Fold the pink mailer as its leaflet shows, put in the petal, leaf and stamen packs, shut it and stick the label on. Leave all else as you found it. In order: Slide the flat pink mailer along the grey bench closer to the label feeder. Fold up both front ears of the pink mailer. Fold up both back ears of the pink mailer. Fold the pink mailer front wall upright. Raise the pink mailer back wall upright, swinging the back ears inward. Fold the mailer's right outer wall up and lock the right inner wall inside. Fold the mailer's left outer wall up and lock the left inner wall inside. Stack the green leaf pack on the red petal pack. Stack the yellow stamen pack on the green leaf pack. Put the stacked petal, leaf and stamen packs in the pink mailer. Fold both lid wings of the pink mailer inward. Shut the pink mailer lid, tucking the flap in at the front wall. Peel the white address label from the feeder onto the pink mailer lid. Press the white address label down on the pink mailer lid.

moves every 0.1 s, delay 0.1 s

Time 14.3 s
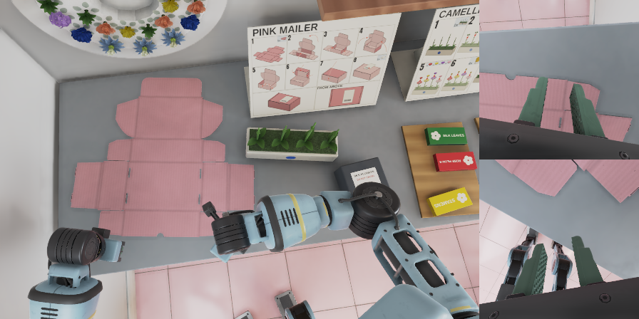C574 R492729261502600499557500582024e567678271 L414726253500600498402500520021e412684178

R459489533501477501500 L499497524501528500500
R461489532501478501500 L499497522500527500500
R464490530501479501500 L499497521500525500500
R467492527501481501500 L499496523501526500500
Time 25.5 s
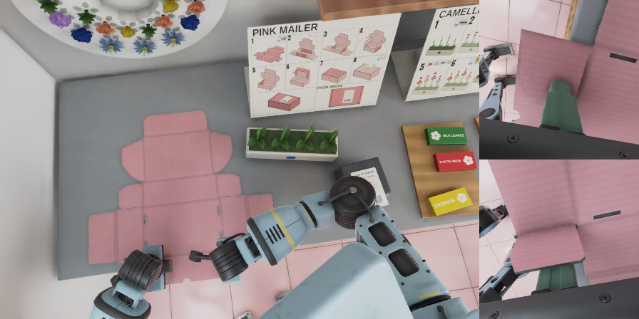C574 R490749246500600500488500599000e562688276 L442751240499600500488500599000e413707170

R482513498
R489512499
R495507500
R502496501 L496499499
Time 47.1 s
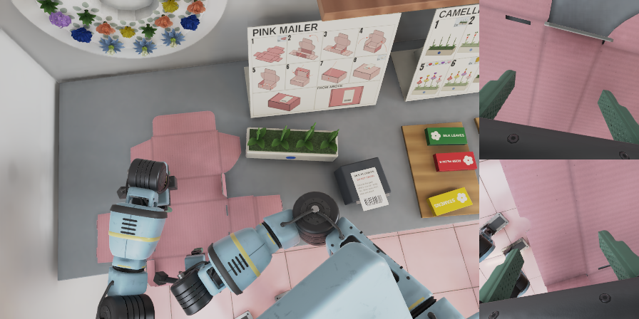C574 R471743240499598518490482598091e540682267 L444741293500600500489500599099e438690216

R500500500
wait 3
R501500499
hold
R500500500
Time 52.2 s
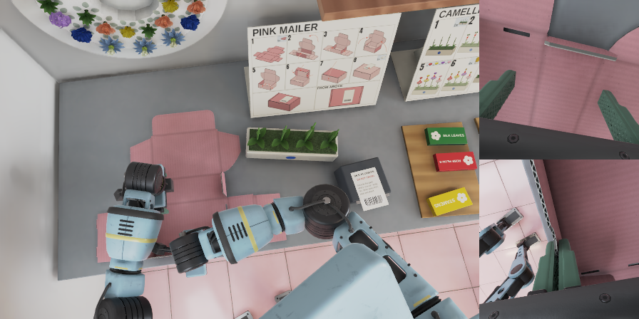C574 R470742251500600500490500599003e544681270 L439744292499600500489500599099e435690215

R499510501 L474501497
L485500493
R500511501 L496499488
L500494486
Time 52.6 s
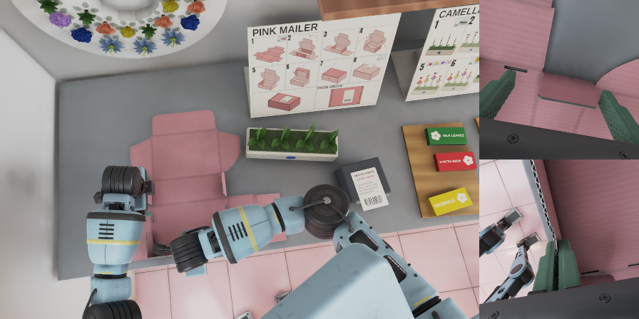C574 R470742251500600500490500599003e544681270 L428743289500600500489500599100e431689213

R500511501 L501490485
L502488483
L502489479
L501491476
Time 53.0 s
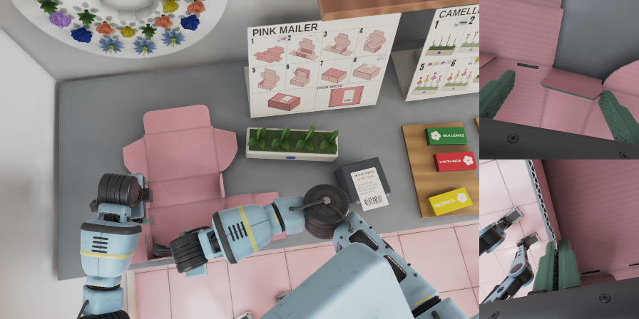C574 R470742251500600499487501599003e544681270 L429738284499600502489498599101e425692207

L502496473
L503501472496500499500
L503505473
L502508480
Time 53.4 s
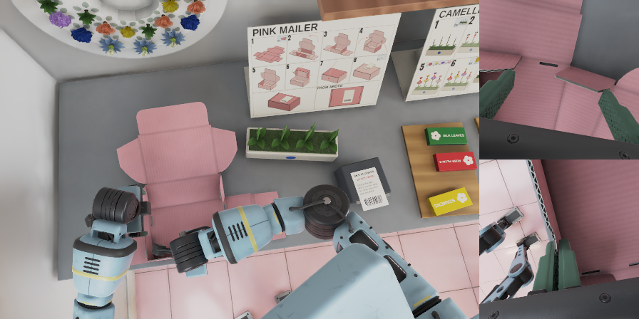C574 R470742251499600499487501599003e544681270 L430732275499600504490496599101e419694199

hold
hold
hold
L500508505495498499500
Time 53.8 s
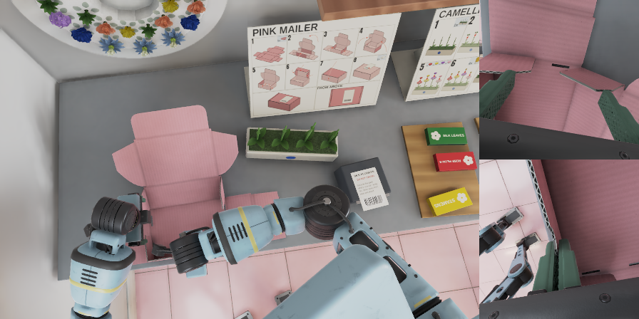C574 R470742251499600499487500599003e544681270 L430732271499600504489496599100e417696195

L500507513495495498500
L498509520
L495511523
L494513525497500500500
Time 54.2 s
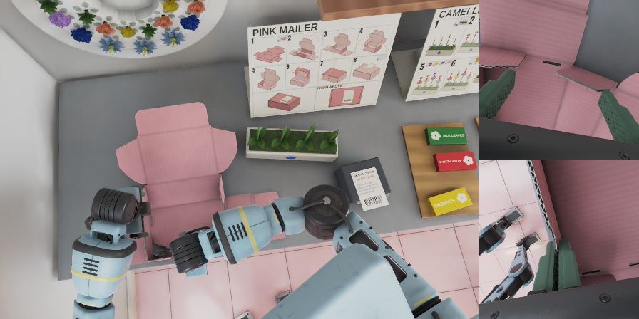C574 R470742251499600499487501599003e544681270 L430733276500600502485498599100e421694201

L494515526
L494519522
L495521514
L497515507
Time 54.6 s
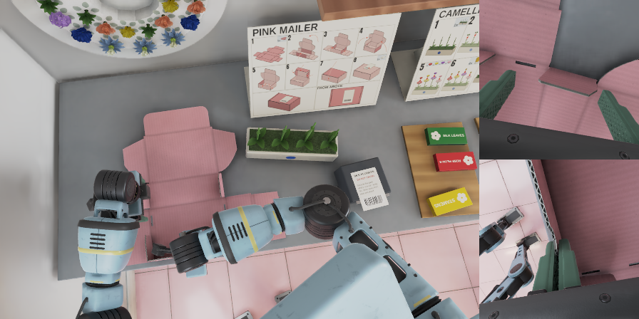C574 R470742251499600499488501599003e544681270 L427739286500600500485500599099e427690210

hold
hold
hold
L499502501
hold
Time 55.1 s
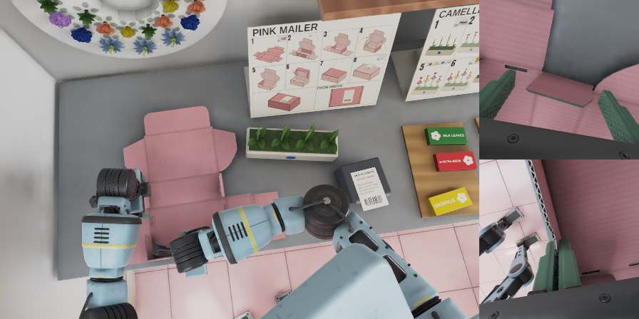C574 R470742251499600499488501599003e544681270 L427742288500600500485500599099e429689212

L499502497
L499502490
L499499485
L500493486
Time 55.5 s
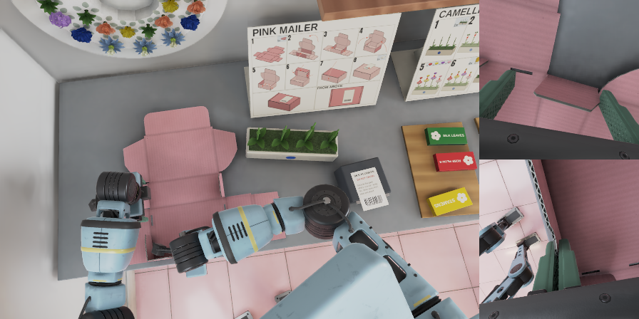C574 R470742251499600499488501599003e544681270 L426742285500600500485500599100e428691209

L501490485
L502491482
L503493479
L503495477
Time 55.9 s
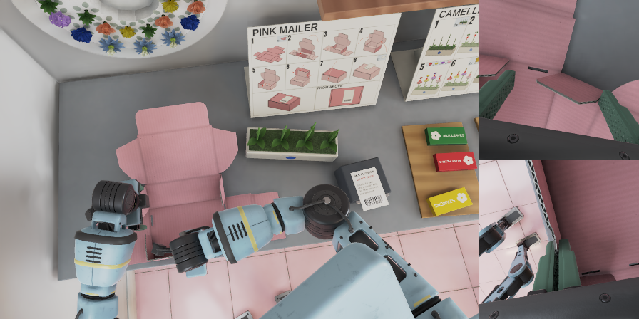C574 R470742251499600499488501599003e544681270 L427736279499600502485498599101e423693203

L502498476
L502502475e488504482
L502504479e489500486
L501506488
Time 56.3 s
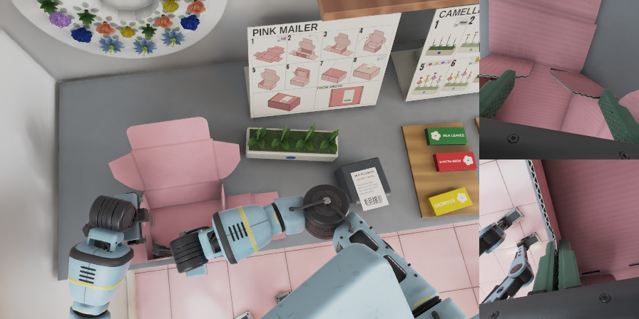C574 R470742251499600499488501599003e544681270 L428733270499600503485497599100e417695196

hold
hold
L502506495
L505507491497500499492e496500496
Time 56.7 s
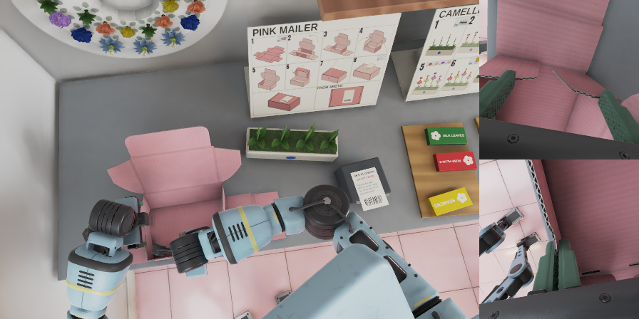C574 R470742251499600499488500599003e544681270 L429733268499600502485498599100e416695194

L505508487
L503510486497500499472
L501513489
R500511503500502499523 L500514493
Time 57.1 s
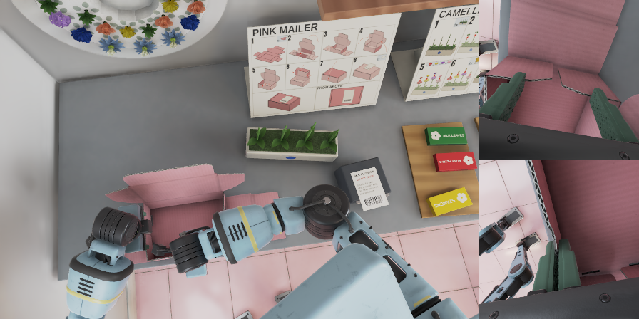C574 R470742251499600499488500599003e544681270 L431735264500600502485498599072e414696190

L500512495
hold
L500512496
R500497499
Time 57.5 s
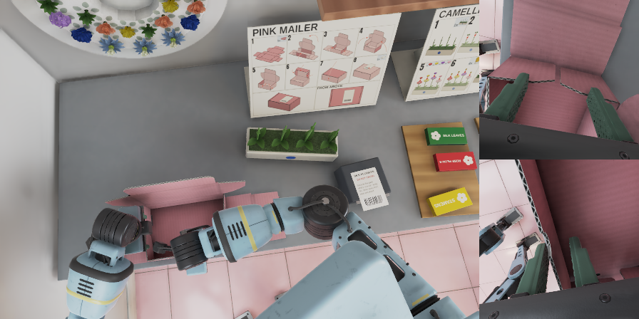C574 R470744252500600499489501599026e544683270 L431735263500600501485499599070e413696189

R500486499501499500500
R502474499
R508465500500502500500
R516463504500506500500e514483515
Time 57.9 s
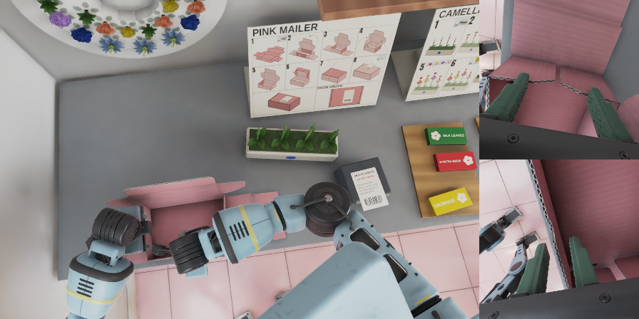C574 R471736251500600500489500599026e544680271 L431735263500600501485499599070e414696190

R530476511500516500500e528490518
R542492517499525500500e541501519
R548499519499529500500
R549500519500529499500
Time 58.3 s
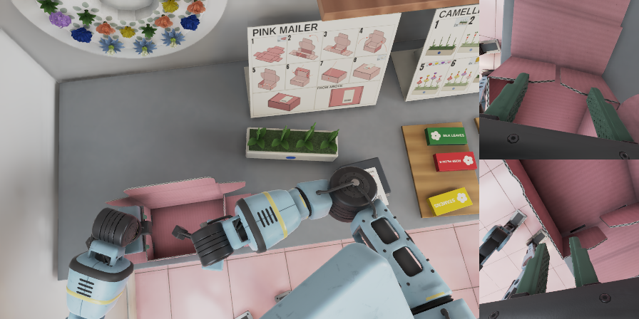C574 R486727256499600500517500599026e557676279 L431735263500600501485499599070e414696189

R547500519500529499500
R546501520500529499474
R544507520501530498500e545502505
R541512520501530497500
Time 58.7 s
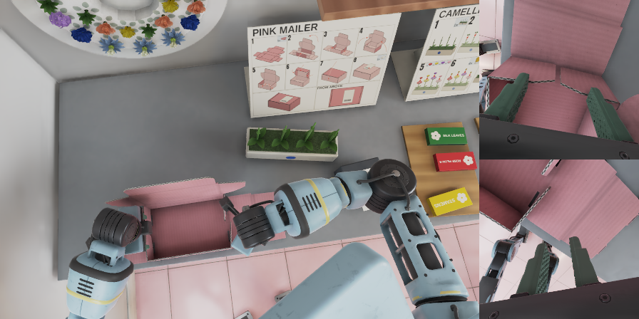C574 R507727264500600501558499582019e579679283 L431735263500600501485499599070e414696189

R537517520502529496500
R534521520503529496500
R532524519502529495500
R530525519502529495500
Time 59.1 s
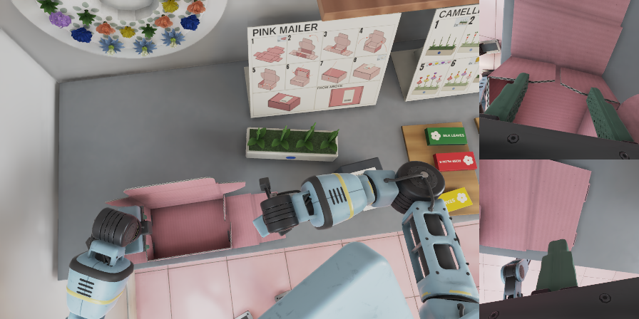C574 R524736273506600502588493547000e595681283 L431735263500600501485499599070e414696189

R525522517503525495500
R519518513502519496500
R510510507501510498500
hold
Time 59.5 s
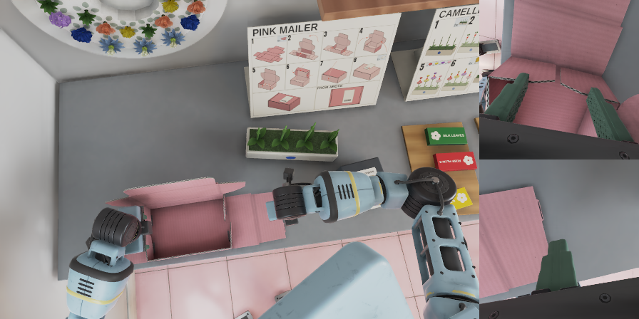C574 R535744279514599502598486515000e603685280 L431735263500600501485499599070e414696189

hold
hold
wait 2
R498500500
hold
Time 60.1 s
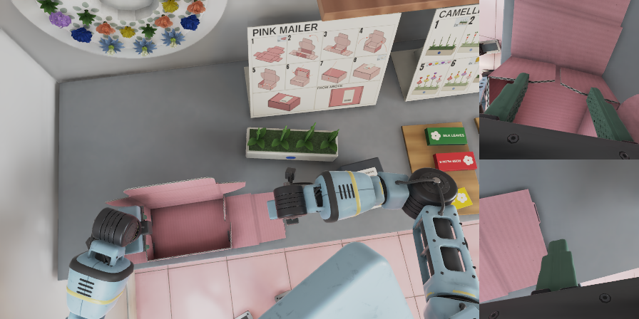C574 R535745279514599502598486515000e604685280 L431735263500600501485499599070e414696190

hold
hold
R499507500
R500513499e500502499
R501515498500501500500
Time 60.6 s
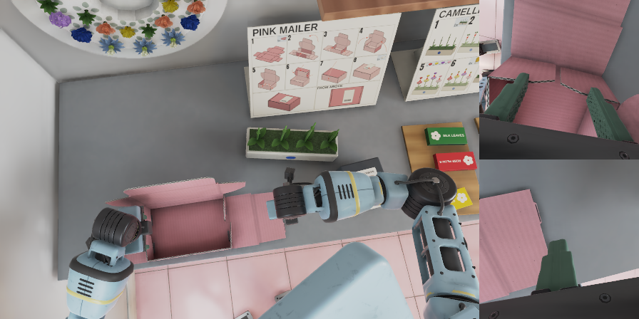C574 R534746279514599502598486515000e603686280 L431735263500600501485499599070e414696190

R500514499
R499517499
R497517500
R492511499
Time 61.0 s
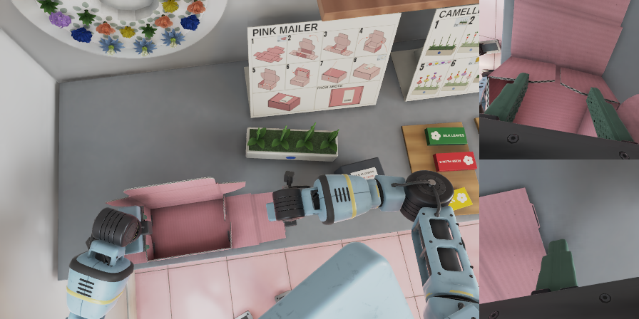C574 R535752279514599502598486514000e603688279 L431735263500600501485500599070e414696190

R489503498500500499500
R487496498501500495500
R490487499502500489500
R491480499503500485500e464488508
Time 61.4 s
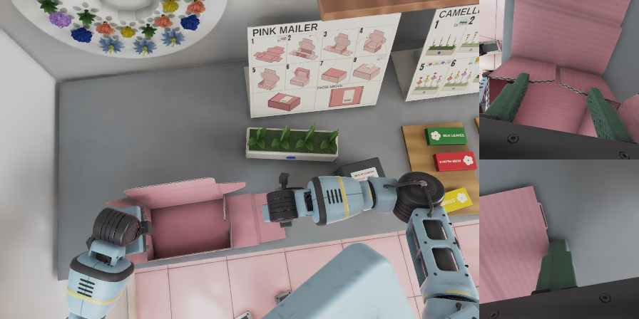C574 R533754278519598502597481514000e598689279 L431735263500600500485500599070e414696189

R490480499503500483500e457480510
R488481499503500481500e451475509
R486482498503500480500e447474504
R484482498503499480500e445474499
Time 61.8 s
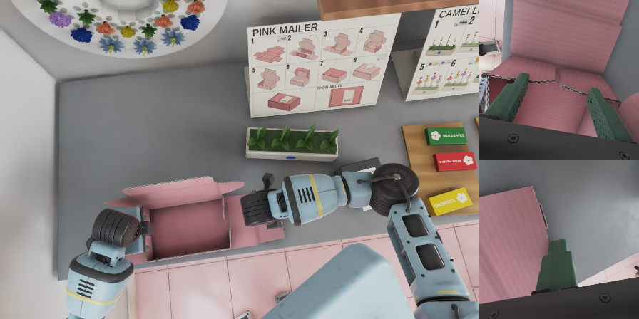C574 R530746278544589506589455512000e580682283 L431735263500600501485499599070e413696189

R485486498502499484500e452476496
R495500500500500500500e489479504
R505514501497500518500e531486512
R509523501496500527500e555497512
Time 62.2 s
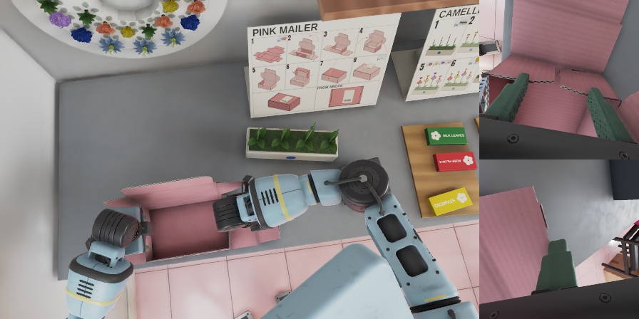C574 R527741278561579508578438511000e565672283 L430735263500600501485499599070e413696189

R508523500495500529500
R508517501495500527500e564509500
R510511501496500524500
R508511501497500519500
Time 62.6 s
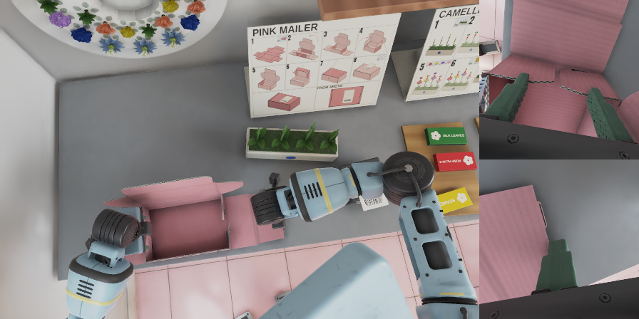C574 R531750278525597503596475514000e590673286 L430735263500600501485499599070e413696189

R502514500498500514500
R494510500498500509500
R489503499499500506500
R489492499
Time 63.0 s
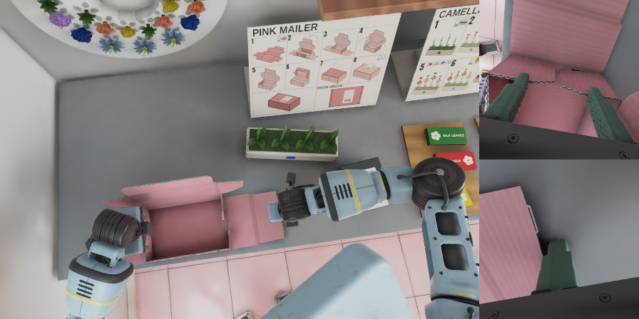C574 R533754278503600500599497514000e604676283 L430735263500600501485499599070e413696189

R491483499
R488476499
R483473499
R470467497e475485508
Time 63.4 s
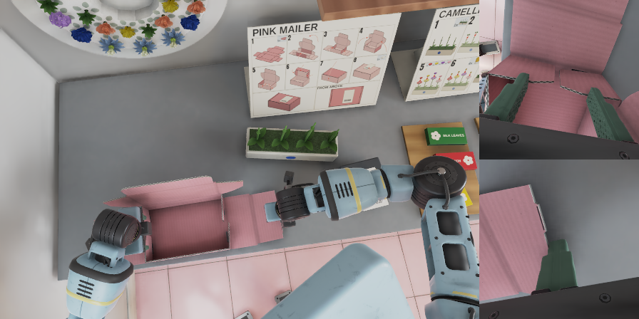C574 R529748278500600500599500514000e603674284 L430735263500600501485499599070e413696189

R460462495
R465469496503500500500
R474478498506500501520
R475482498509500503500
